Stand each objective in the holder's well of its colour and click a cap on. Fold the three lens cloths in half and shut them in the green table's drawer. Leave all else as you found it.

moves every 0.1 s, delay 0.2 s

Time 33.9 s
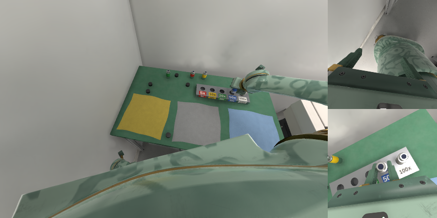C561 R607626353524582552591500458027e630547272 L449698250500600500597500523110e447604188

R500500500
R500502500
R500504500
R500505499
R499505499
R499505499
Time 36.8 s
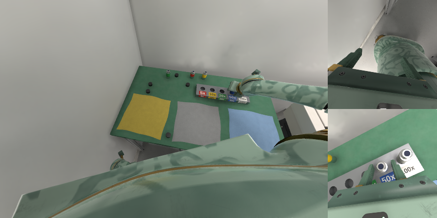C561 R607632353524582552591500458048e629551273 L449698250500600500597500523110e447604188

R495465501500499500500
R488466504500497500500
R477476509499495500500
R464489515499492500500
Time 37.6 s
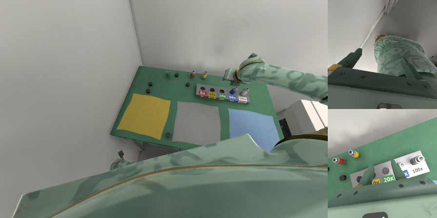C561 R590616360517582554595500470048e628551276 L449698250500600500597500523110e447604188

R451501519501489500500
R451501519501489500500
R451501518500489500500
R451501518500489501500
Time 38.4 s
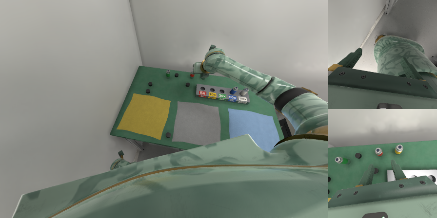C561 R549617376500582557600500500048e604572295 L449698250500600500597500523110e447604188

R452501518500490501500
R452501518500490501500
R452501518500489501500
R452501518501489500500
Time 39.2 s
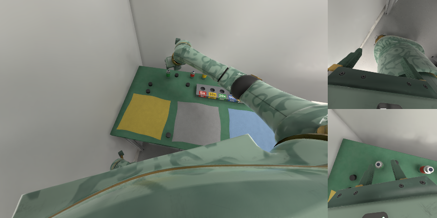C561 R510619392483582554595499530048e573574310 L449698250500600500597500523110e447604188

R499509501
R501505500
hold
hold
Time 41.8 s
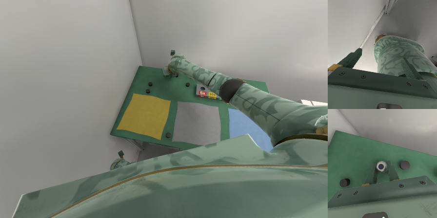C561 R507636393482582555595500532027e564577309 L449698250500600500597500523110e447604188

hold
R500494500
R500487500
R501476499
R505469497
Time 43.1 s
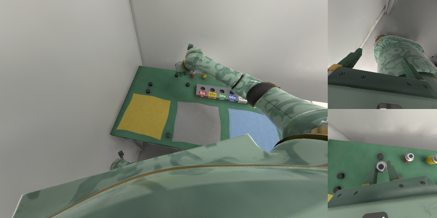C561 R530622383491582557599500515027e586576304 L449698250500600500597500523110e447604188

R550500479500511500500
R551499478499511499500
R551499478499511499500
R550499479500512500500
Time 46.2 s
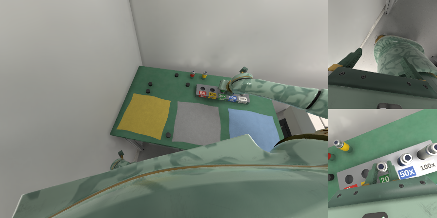C561 R592632356518582555595500468027e625558275 L449698250500600500597500523110e447604188

R500505500
R500500500
hold
hold
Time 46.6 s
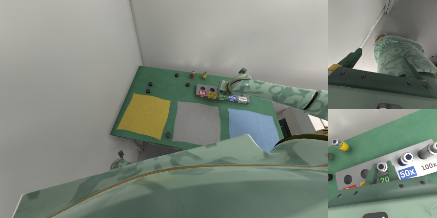C561 R592633357518581555595500469027e625559276 L449698250500600500597500523110e447604189

hold
hold
hold
R500500499500500500521
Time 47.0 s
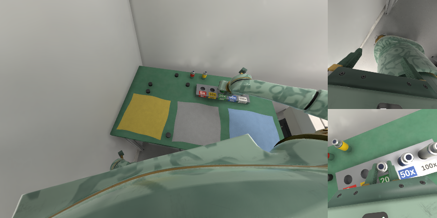C561 R592633356518582555595500468027e625559276 L449698250500600500597500523110e447604188

hold
hold
hold
R500497500
R500492500
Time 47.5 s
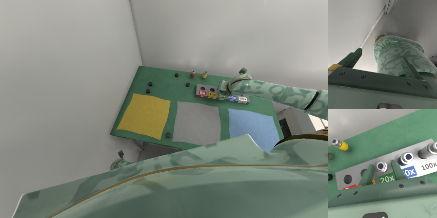C561 R592633356518582555595500468048e625559276 L449698250500600500597500523110e447604188

R500484500
R499474500
R498467503
R494467509499499501500
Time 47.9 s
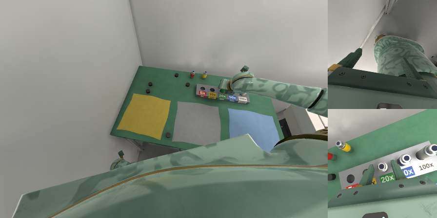C561 R592629356518582555595500468048e626557275 L449698250500600500597500523110e447604188

R488475519499496501500
R481488531499494500500
R476499539500492500500
R474503542500492500500
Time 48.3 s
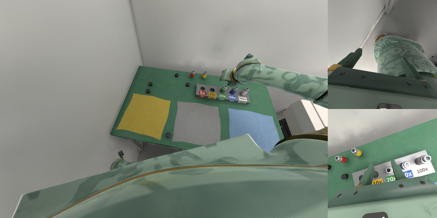C561 R589617362516582555596500472048e626553277 L449698250500600500597500523110e447604188

R473503542500492500500
R473503543500491500500
R475505539501492500500
R480510530501494500500
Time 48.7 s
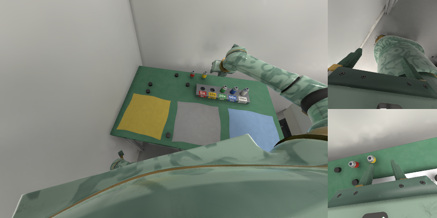C561 R578618380509583555599500483048e615564288 L449698250500600500597500523110e447604188

R487514519501496500500
R495514509
R499510502
R501505499
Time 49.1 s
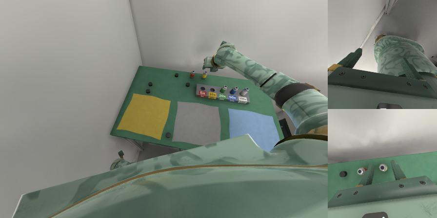C561 R571622391505583556600500491048e604569297 L449698250500600500597500523110e447604188

R501502499
hold
hold
hold
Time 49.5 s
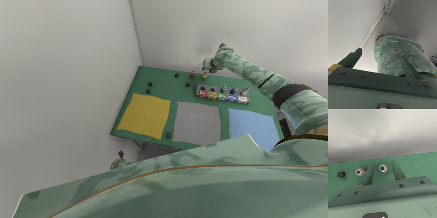C561 R571624391505582557600500491048e603571297 L449698250500600500597500523110e447604188

R500502500
R499506500
R499512499
R498517499
R498519499
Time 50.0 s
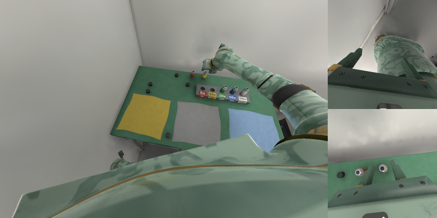C561 R571626391504582557600501491048e603571297 L449698250500600500597500523110e447604188

R498518499501500499500
R499513500
R499508500
R500503499
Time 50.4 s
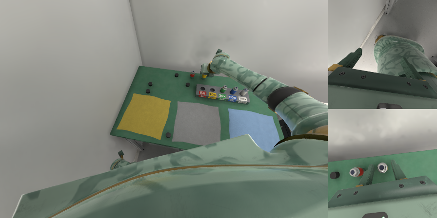C561 R570633391505582557600500491048e600574297 L449698250500600500597500523110e447604188

R500501499
hold
hold
R500500500500500500492
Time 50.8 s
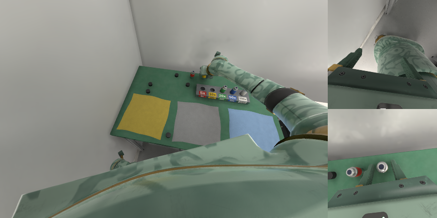C561 R570636391505582557600500491048e600575296 L449698250500600500597500523110e447604188

hold
R500499500500500500492
hold
R500499499500500500492
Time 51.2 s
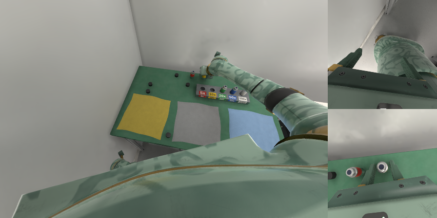C561 R570636391505582557600500491035e599575296 L449698250500600500597500523110e447604188

hold
R500500500500500500492
hold
R500500500500500500492
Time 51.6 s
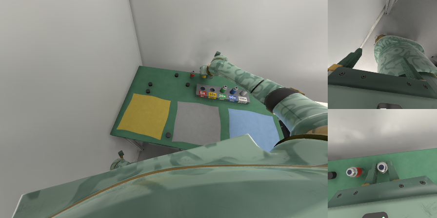C561 R570635391505582557600500491027e600575296 L449698250500600500597500523110e447604188

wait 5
R500501500
hold
hold
R500496500
R500489500
R501477499
R501470496
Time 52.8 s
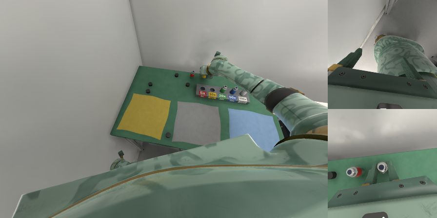C561 R570635391505582557600500491027e600575296 L449698250500600500597500523110e447604188

R503471487500501500500
R505477476500503500500
R508487464500505500500
R511495457500506500500
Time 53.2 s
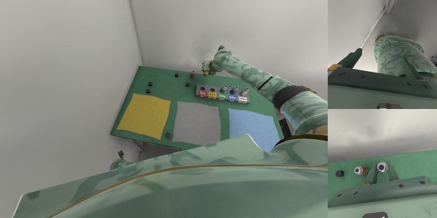C561 R570625388506582557600500491027e605571295 L449698250500600500597500523110e447604188

R512499453499506500500
R511500454499505500500
R509504462499504500500
R506509473500504500500
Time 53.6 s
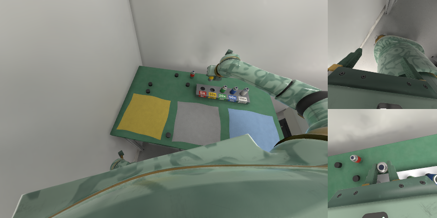C561 R574622372510582557599500483027e616566286 L449698250500600500597500523110e447604188

R503512485
R501511495
R500507499
hold
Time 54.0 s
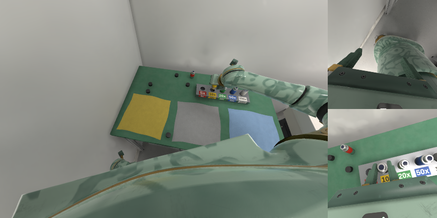C561 R577625360513582556598500478027e621563280 L449698250500600500597500523110e447604188

hold
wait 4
R500501500
R500502499
R500504499500500501500
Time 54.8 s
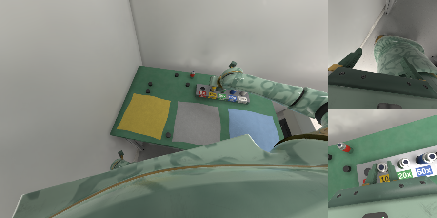C561 R577627360513582556598500478027e621564280 L449698250500600500597500523110e447604188

R500504499
R500505499
R500505499
R500506500
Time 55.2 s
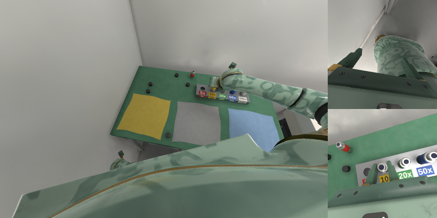C561 R577628360512582556598501478027e621564280 L449698250500600500597500523110e447604188

R500506500
R499505500
R499505499
R500505499
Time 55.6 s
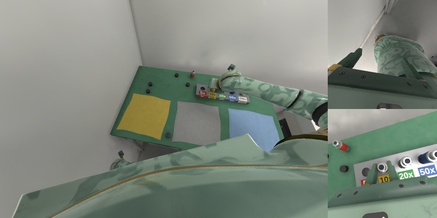C561 R577631360512582556598501478027e620566280 L449698250500600500597500523110e447604188

R500505500
R500505500
R500500500
hold
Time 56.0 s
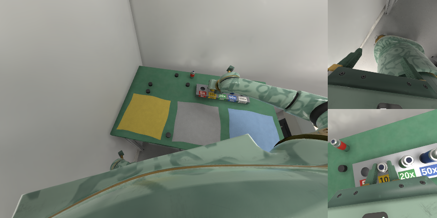C561 R577633360512582556598501478027e620567280 L449698250500600500597500523110e447604189

hold
hold
hold
hold
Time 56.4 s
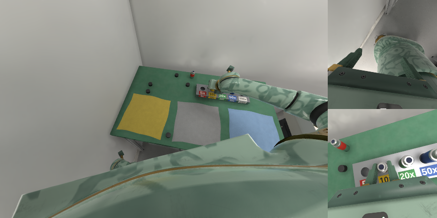C561 R577633359512582556598501478027e620567280 L449698250500600500597500523110e447604188

R500500500500500500521
hold
hold
hold
R500497500
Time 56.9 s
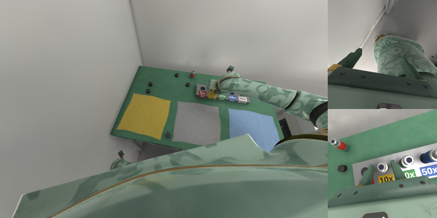C561 R577633359512582556598500478048e619567280 L449698250500600500597500523110e447604188

R500492500
R500484500
R500473499
R498467503
R491470511499498500500
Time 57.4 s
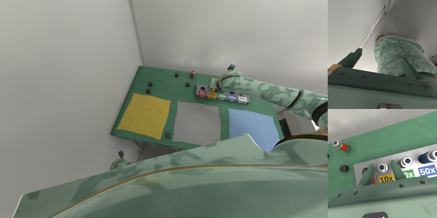C561 R577629359512582556598500478048e620565280 L449698250500600500597500523110e447604188

R483479520499496500500
R475491530500494500500
R470499537500493500500
R467503539500492500500
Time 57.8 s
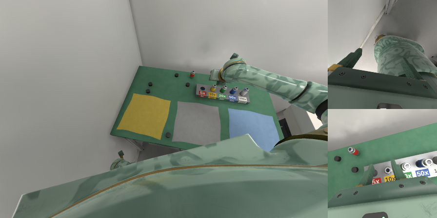C561 R574618364511582556598500481048e619563283 L449698250500600500597500523110e447604188

R467503539500491499500
R467503539501491499500
R469505537501492500500
R475508529501494500500
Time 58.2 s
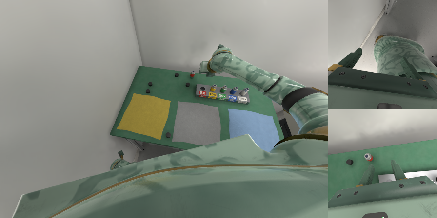C561 R561618380505583556600500492048e606570294 L449698250500600500597500523110e447604188

R483511519500496500500
R492512509
R498510503
hold
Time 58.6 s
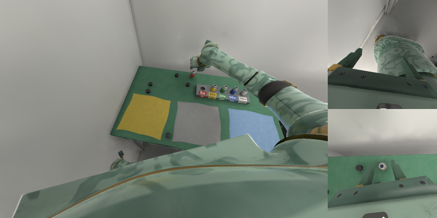C561 R550622392500583556600499501048e593573303 L449698250500600500597500523110e447604188

hold
hold
R501503500
R500507500501500500500
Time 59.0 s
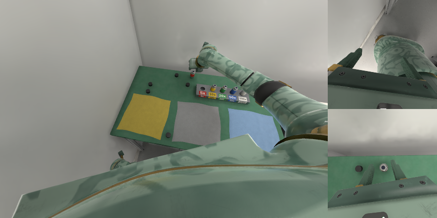C561 R550624393499582557600500501048e592574303 L449698250500600500597500523110e447604188

R500513499
R500517499
R500519500
R499519500501499501500
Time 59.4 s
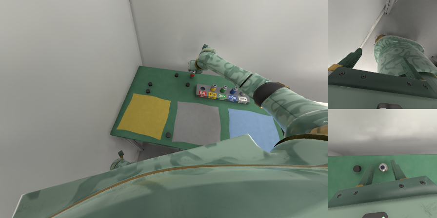C561 R550628393499582557600500501048e591575302 L449698250500600500597500523110e447604188

R500514499
R500508499
hold
hold
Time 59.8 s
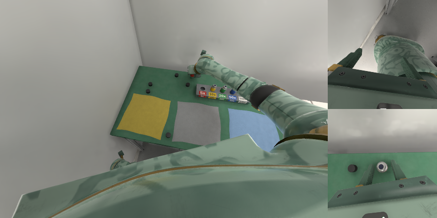C561 R550635393498582558600500502048e590577301 L449698250500600500597500523110e447604188

hold
hold
R500500500500500500492
hold
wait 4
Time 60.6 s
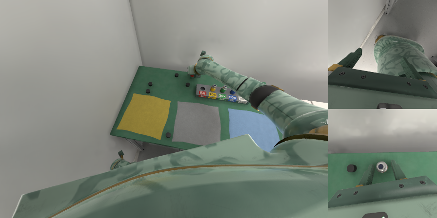C561 R550636393498582558600500502048e589577301 L449698250500600500597500523110e447604188

R500499500500500500492
hold
R500499500500500500492
R500500499
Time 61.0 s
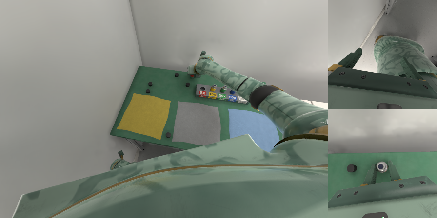C561 R550636393498582558600500502032e589577301 L449698250500600500597500523110e447604188

R500500499500500500492
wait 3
R500495500
R500488499
R501476499
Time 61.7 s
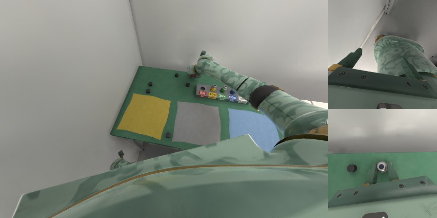C561 R550636393498581558600500502027e589577301 L449698250500600500597500523110e447604188

R502469496
R506471487500502500500
R510478475500505500500
R515488464499506499500
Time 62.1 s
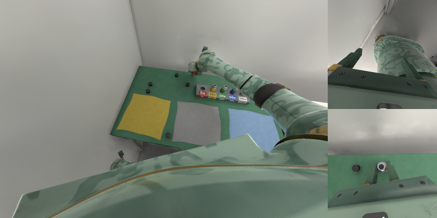C561 R550628392498582558600500502027e593575302 L449698250500600500597500523110e447604188

R518495457499507499500
R519499454499508500500
R519501454499508500500
R516505462499506500500
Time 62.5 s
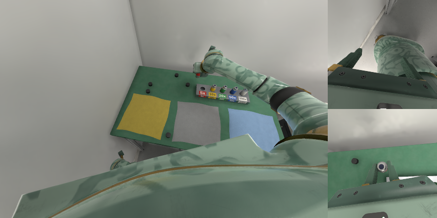C561 R555622379503582558600500494027e604573295 L449698250500600500597500523110e447604188

R511510473500504500500
R506512486500503500500
R502511494
R500506499
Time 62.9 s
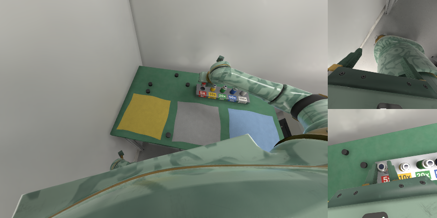C561 R562623363508582557599500486027e613570286 L449698250500600500597500523110e447604188

R500502499
hold
hold
R500500500
hold
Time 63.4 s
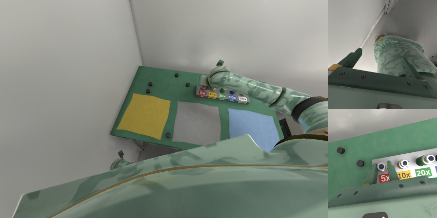C561 R562627362509582557599500484027e613571285 L449698250500600500597500523110e447604188

R499501500
R499502500
R499504500500499500500
R500505500
R500505500
R500505500
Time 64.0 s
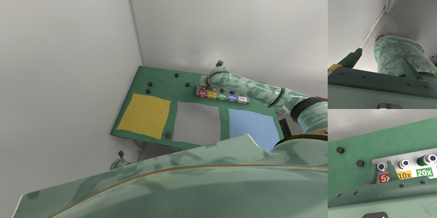C561 R562628362509582557599500485027e613572285 L449698250500600500597500523110e447604188

R500505499
R500505499
R500505500
R500505500
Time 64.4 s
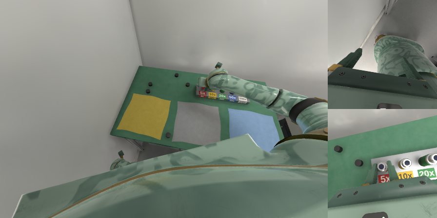C561 R562630362509582557599500485027e612573285 L449698250500600500597500523110e447604188

R500505500
R500505499
R500504499
R500499500
